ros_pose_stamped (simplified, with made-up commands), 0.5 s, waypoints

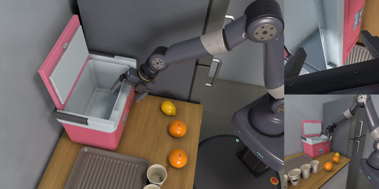R 530 -353 226, 53 -24 -81, -70 41 -58, 105. Camera 809 231 1090, -31 -51 -80, -85 52 -1
pose: {position: {x: 0.5305, y: -0.3533, z: 0.2256}, orientation: {x: -0.484, y: 0.819, z: -0.250, w: 0.179}}
gripper: {position: 0.1050}

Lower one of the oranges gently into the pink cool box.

pose: {position: {x: 0.4802, y: -0.2982, z: 0.2121}, orientation: {x: -0.569, y: 0.700, z: -0.422, w: 0.091}}
